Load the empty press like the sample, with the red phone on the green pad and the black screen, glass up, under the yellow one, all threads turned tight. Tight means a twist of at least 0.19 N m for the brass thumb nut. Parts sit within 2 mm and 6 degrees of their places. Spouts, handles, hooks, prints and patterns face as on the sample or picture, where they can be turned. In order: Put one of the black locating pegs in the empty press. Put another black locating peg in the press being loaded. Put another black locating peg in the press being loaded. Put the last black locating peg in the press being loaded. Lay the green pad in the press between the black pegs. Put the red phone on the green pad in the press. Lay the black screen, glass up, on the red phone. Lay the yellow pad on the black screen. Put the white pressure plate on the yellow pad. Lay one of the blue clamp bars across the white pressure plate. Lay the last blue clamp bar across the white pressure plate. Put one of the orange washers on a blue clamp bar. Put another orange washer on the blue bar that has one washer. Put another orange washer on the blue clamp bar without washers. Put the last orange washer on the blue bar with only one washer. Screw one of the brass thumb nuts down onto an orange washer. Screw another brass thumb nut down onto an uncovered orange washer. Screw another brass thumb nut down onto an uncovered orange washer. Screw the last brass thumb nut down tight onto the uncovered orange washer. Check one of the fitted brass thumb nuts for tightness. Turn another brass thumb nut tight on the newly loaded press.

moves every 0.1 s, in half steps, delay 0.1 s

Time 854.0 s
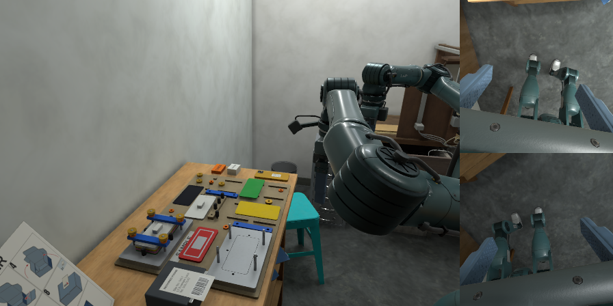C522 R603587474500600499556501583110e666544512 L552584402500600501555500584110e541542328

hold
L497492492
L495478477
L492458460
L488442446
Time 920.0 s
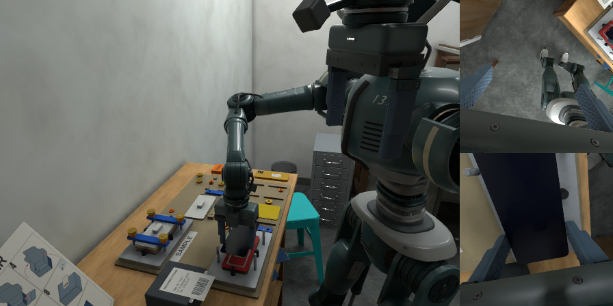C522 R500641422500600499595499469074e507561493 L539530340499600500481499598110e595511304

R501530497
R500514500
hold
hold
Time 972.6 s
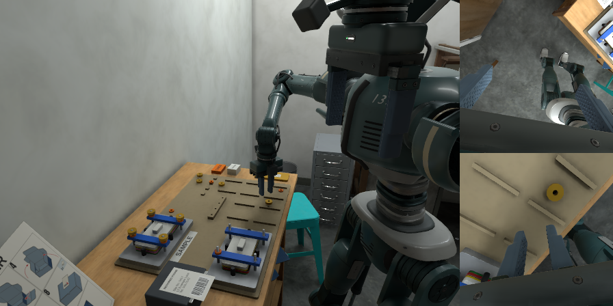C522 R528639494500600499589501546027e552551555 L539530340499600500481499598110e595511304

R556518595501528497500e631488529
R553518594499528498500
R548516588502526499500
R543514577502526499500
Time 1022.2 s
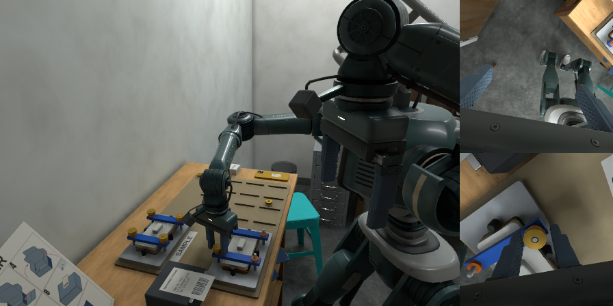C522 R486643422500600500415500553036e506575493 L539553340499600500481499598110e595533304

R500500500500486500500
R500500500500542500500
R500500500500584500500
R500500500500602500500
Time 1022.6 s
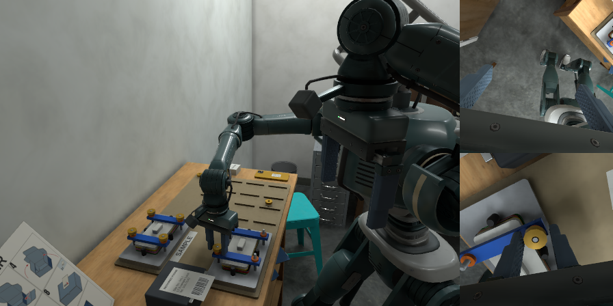C522 R487643422501600500423501564026e506575493 L539553340499600500481499598110e595533304

R498500501500608500500e499494498
R498500501500608500500
R497500502501608502500
R497500502501606502500
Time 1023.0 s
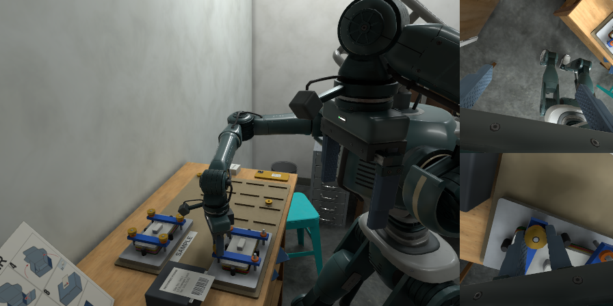C522 R487643421501600500481501598025e506575493 L539553340499600500481499598110e595533304

R498500504501608502500
R498500504501608502500
R496500505501608502500
R497500506501608502500
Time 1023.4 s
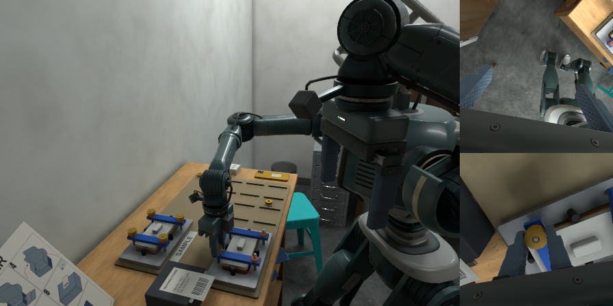C522 R487643421501600500556500583025e506576493 L539553340499600500481499598110e595533304

R497500506501610502500
R497500506501608502500
R499500507501608502500
R499500507501608502500
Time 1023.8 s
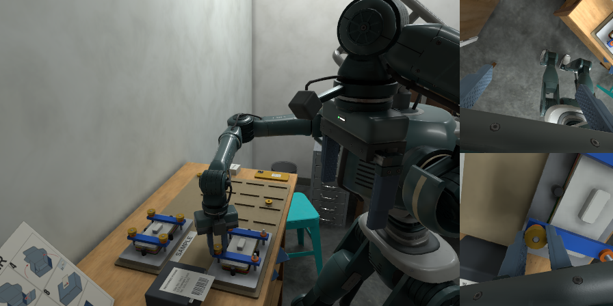C522 R486643421501600499600499508025e506577493 L539553340499600500481499598110e595533304

R500500509500608500500e500496504
R502500508502608499500
R502500508502606499500
R504500507503606501500
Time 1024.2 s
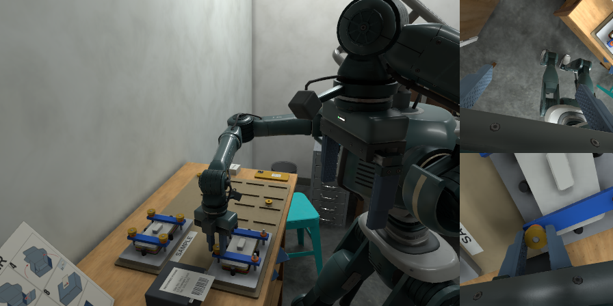C522 R486643421500600499575499434025e506577493 L539553340499600500481499598110e595533304

R504500507502606499500
R503500505502608499500
R505500504502608499500
R505500504502608499500
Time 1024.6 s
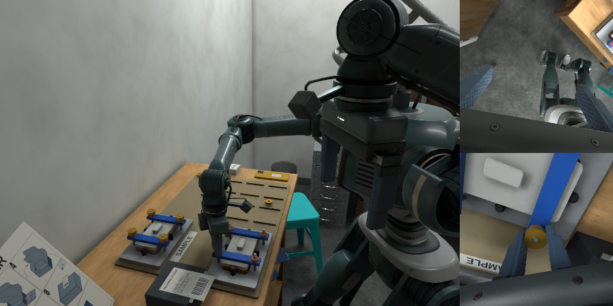C522 R486643421500600499516499401025e506578493 L539553340499600500481499598110e595533304

R505500504502606499500
R504500502500606500500e500500500
R505500502500608500500
R505500502500608500500
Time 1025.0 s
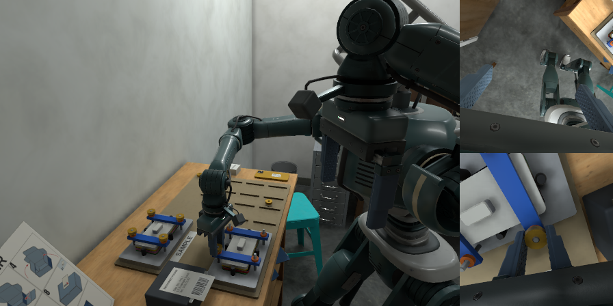C522 R486643422500600500433500426025e506579493 L539553340499600500481499598110e595533304

R504500500499606498500
R503500501499606498500
R502500499500600500500
R502500499500564500500
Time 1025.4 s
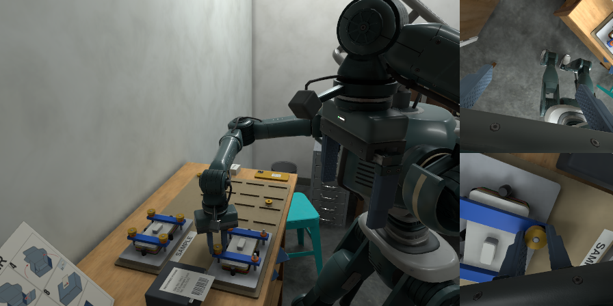C522 R486643422501600500401500484025e506580494 L539553340499600500481499598110e595533304

hold
hold
hold
R502500499500456500510
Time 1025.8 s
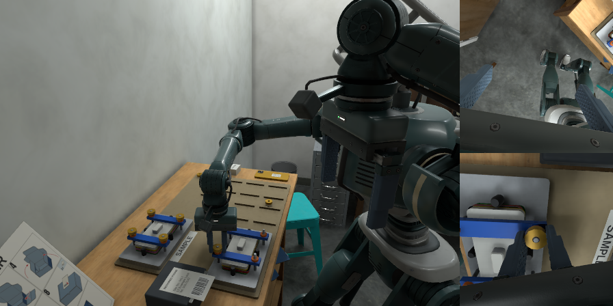C522 R486643422500600500400500503025e506580494 L539553340499600500481499598110e595533304

R502500499500414500500e498490497
R502500499500396500500
R498500501500396500500
R498502501502396499500
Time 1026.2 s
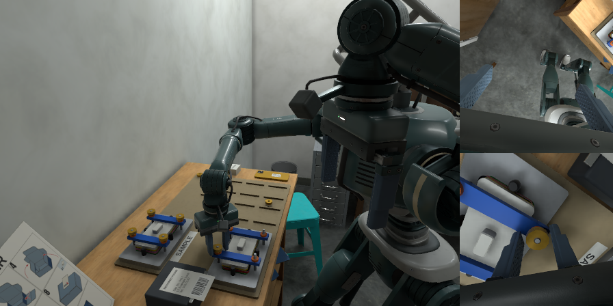C522 R486643422500600500421500438035e506579494 L539553340499600500481499598110e595533304

R498500501502396499500
R500500500499396498500
R500500500499394498500
R500500500500396500500
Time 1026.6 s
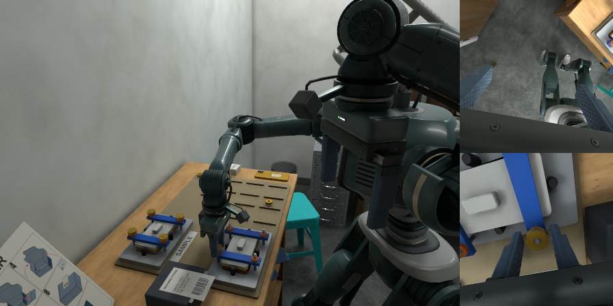C522 R486643422501600500476500403035e506578493 L539553340499600500481499598110e595533304

R500498500500394500500
R500500500500396500500
R500500500500396500500
R500500500500396500500
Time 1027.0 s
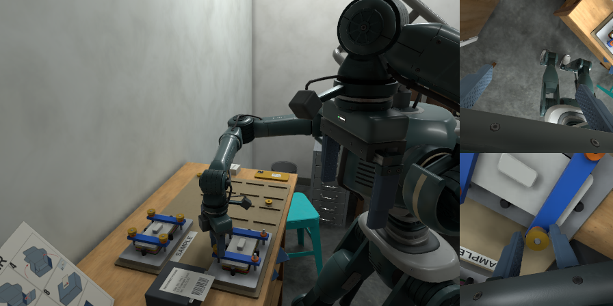C522 R486643422501600500551500414035e506578493 L539553340499600500481499598110e595533304

R500500500500402500488
R500500500500438500500
R500500500500484500500
R500500500500538500500
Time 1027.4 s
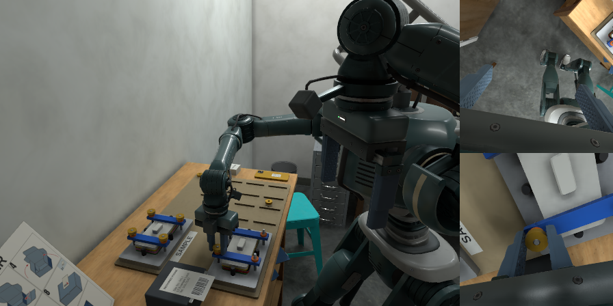C522 R486643422500600500589500455026e506577493 L539553340499600500481499598110e595533304

R500500500500580500500
R500500500500598500500e499496498
R498500501500602500500
R498500501500600500500
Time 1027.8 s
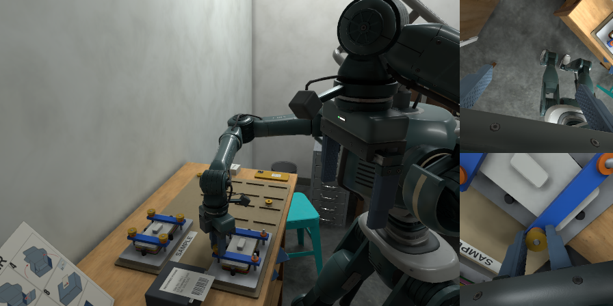C522 R487643421501600500542499409025e506577493 L539553340499600500481499598110e595533304

R498500501500600500500
R498500501501602502500
R497500502501602502500
R498500504501600502500
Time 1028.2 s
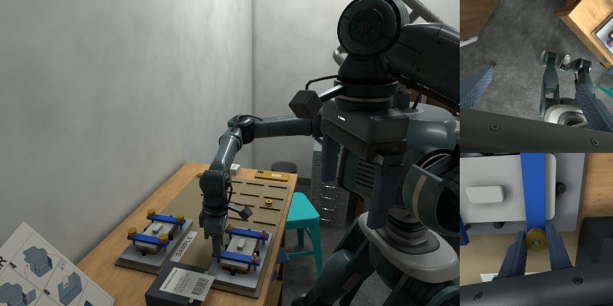C522 R487643421501600500469500405025e506578493 L539553340499600500481499598110e595533304

R498500504500600500500
R498500504500600500500
R498500505501602502500
R498500505501602502500e500500500
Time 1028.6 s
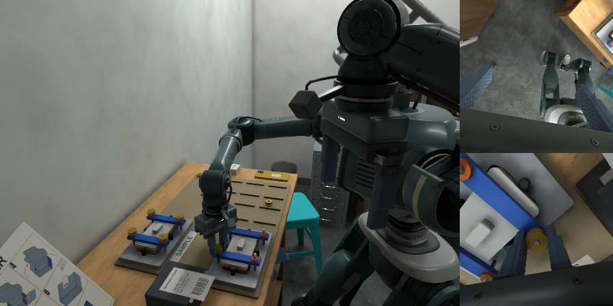C522 R486643421501600499418500442025e506579493 L539553340499600500481499598110e595533304

R498500505501594502500
R500500504500560500500
R501500506500524500500
hold
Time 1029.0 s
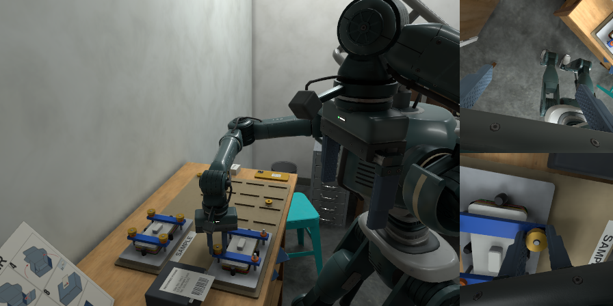C522 R486643421501600499400501493025e506580493 L539553340499600500481499598110e595533304

R501500506
R500500500500500500500
hold
hold
R501500502
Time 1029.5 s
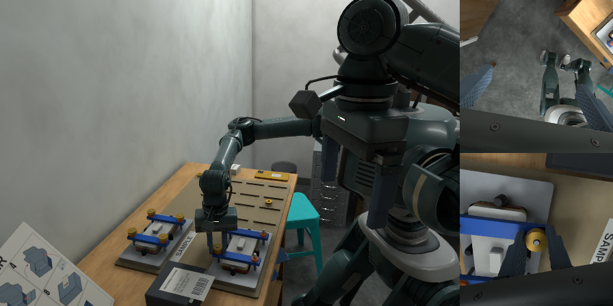C522 R486643421500600499400500495025e506580493 L539553340499600500481499598110e595533304

R501500502500500500512
hold
hold
hold
R500498500500498500500
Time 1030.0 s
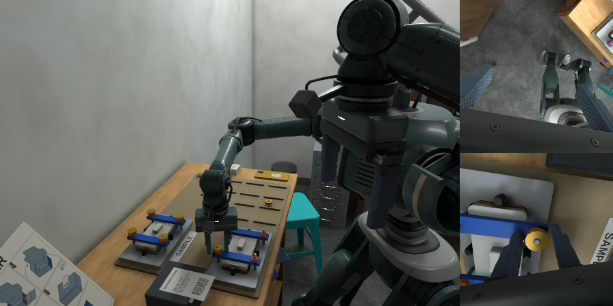C522 R486643421500600499400500495037e506580494 L539553340499600500481499598110e595533304

R500484504502490499500
R499468514503480501500
R498466538503474501500
R499476563500472500500
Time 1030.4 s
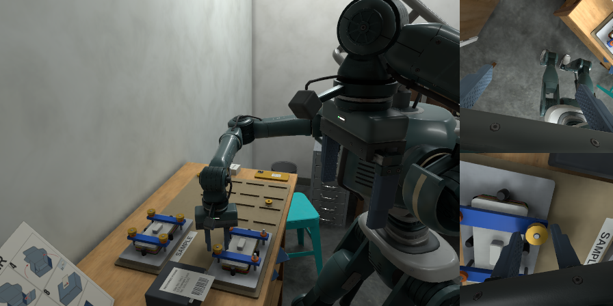C522 R486639423500600500401500485037e507577497 L539553340499600500481499598110e595533304

R498488586499474498500
R498494602500474500500
R499498611502474499500
R499500611502474499500
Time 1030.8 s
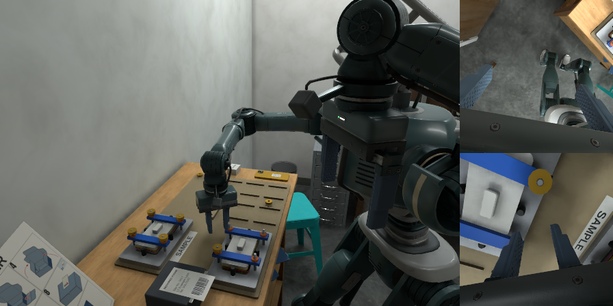C522 R486636443500600499406500465037e512576516 L539553340499600500481499598110e595533304

R500504613502474499500
R498506614500474500500
R498506614500472500500
R497506612502472499500
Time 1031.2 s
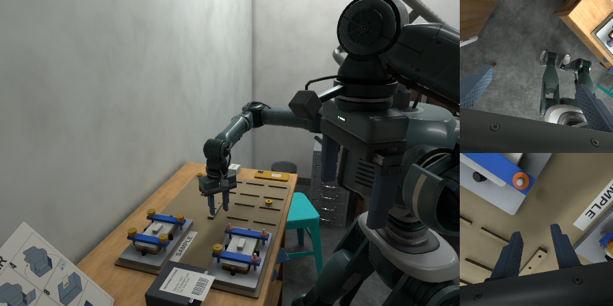C522 R485637467500600499415499448037e524575534 L539553340499600500481499598110e595533304

R497506612502474499500
R497506612500474500500
R498508614500474500500e564488551
R499510611502474499500
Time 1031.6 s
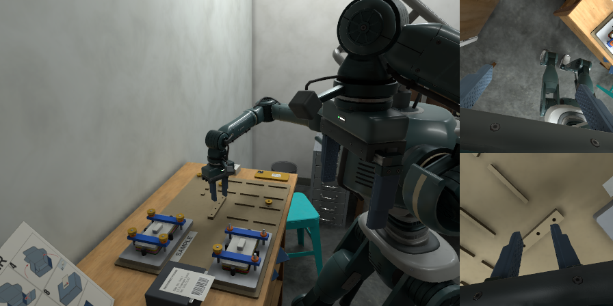C522 R485638488500600499425499434037e535574544 L539553340499600500481499598110e595533304

R497510612502472499500
R498512609500472500500
R498512614500472500500
R500512613500474500500
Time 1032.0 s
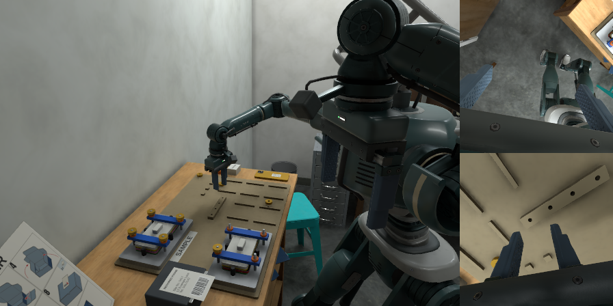C522 R484641516500600499442499419037e550573554 L539553340499600500481499598110e595533304

R497512600500474500500
R497514592502472499500
R498514570502472499500
R500512548500474500500
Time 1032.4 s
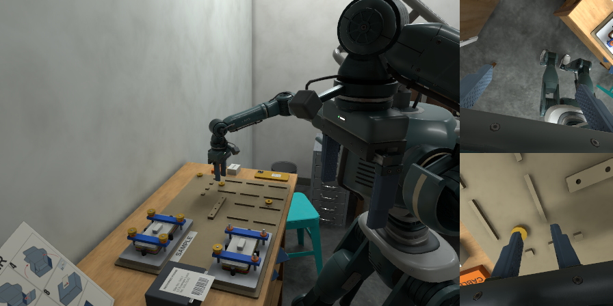C522 R484643535500600499457499410037e554573556 L539553340499600500481499598110e595533304

R500506528500482500500
hold
hold
hold
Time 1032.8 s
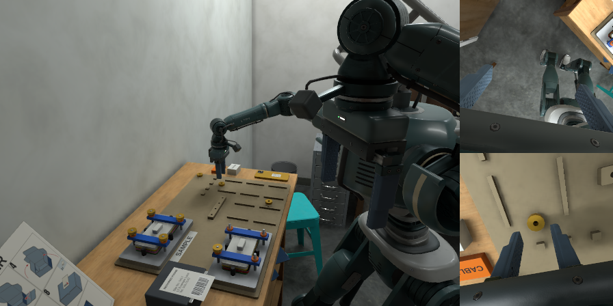C522 R484645542500600499469499405037e556573556 L539553340499600500481499598110e595533304

hold
R500520500500494500500
R500538500500488500500
R501546502500486500500
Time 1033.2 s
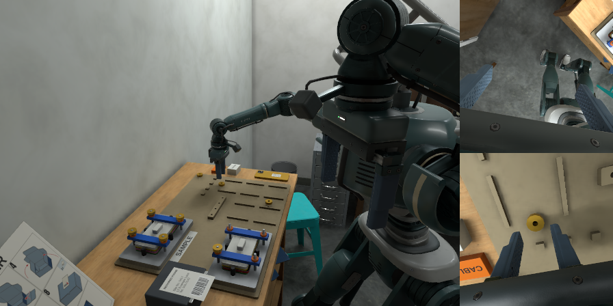C522 R484646541500600499470499405037e555573556 L539553340499600500481499598110e595533304

R501544502500488500500
R502538499
R502528499
R500514500
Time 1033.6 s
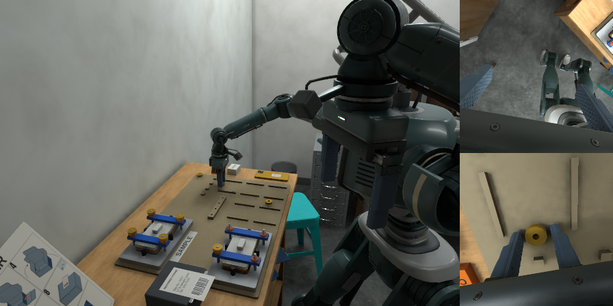C522 R484655541500600499478499402037e553575555 L539553340499600500481499598110e595533304

R500506500
R500506500500500500500
hold
hold
R500504500 L498500501
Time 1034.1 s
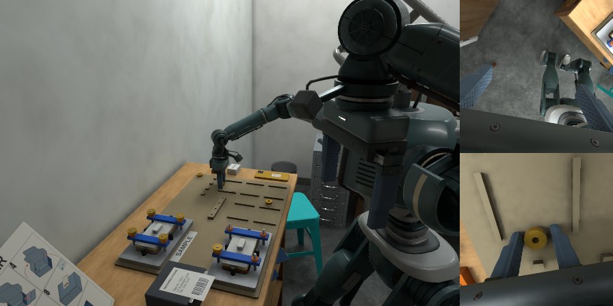C522 R484657541500600499478499402037e553575555 L539553340499600500481499598110e595533304

R500502500500500500486
hold
R500500500
hold
R499498498
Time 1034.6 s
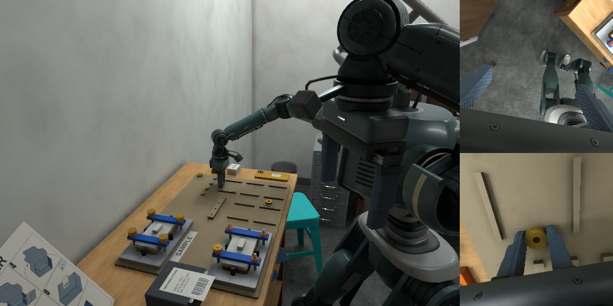C522 R484657542499600499478499402027e553575555 L539553340499600500481499598110e595533304

R501486490502494499500
R505474476500482500500
R511468455500458500500
R514468435500436500500
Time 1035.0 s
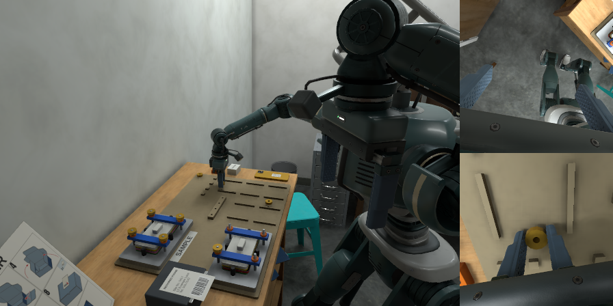C522 R485653538500600499488499401027e554574556 L539553340499600500481499598110e595533304

R515470418499416498500
R517472412499406498500
R519474409499400498500e480494493
R520476410499402498500e473492490
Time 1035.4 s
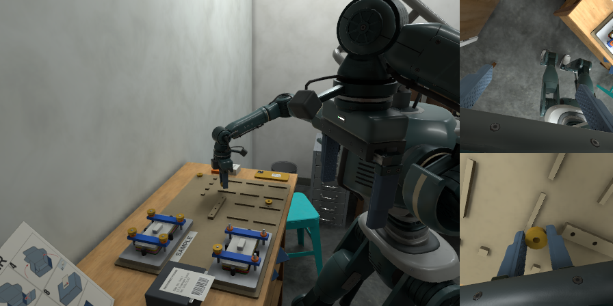C522 R488647523500600500541500409027e553574555 L539553340499600500481500598110e595533304

R519476409500402500500
R520478410500400500500
R518478409499400498500
R518480410499402498500
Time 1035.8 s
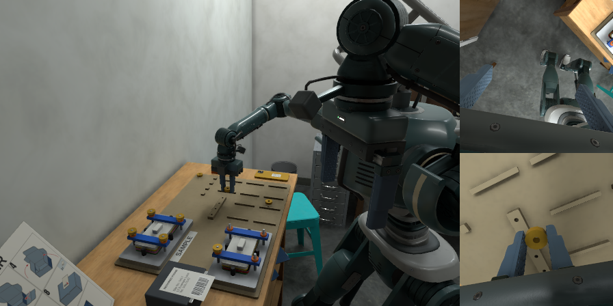C522 R492642503500600500592500461027e547573553 L539553340499600500481499598110e595533304

R519480409499400498500
R519480409500400500500e448496465
R519480409500402500500e445492460
R519482409500402500500e443496452
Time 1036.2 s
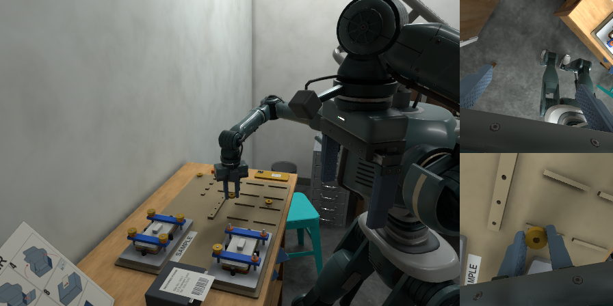C522 R496638484500600501594500534027e537573546 L539553340499600500481500598110e595533304

R519482409499400498500e443494448
R519484409499400498500
R519484409500400500500
R520484406500398500500
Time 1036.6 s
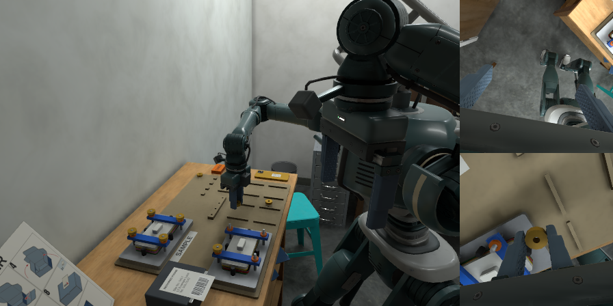C522 R501634462500600500539500592027e521572531 L539553340499600500481499598110e595533304

R520484406499398498500
R518484407499400498500
R518486409500402500500
R519488409500402500500
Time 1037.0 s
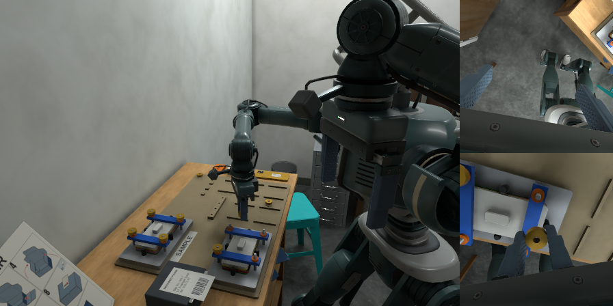C522 R505630441500600500465500594027e511571514 L539553340499600500481500598110e595533304

R519490409500400500500e469490409
R519492411500402500500e477490414
R517496421499408498500e483496422
R515502434499420498500
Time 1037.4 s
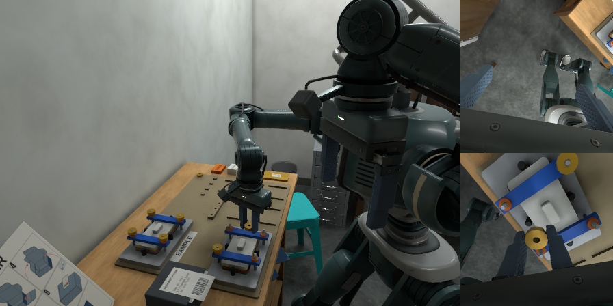C522 R510628422500600500411500546027e506570495 L539553340499600500481500598110e595533304

R510508453500446500500
R507512471498470501500
R502510487498486501500
hold
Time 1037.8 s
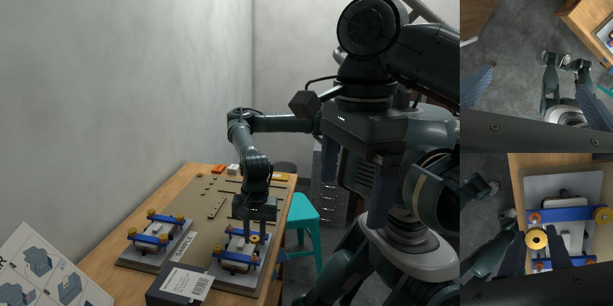C522 R512630413500600500401500514027e505571488 L539553340499600500481499598110e595533304

hold
hold
R502520503
R503540505
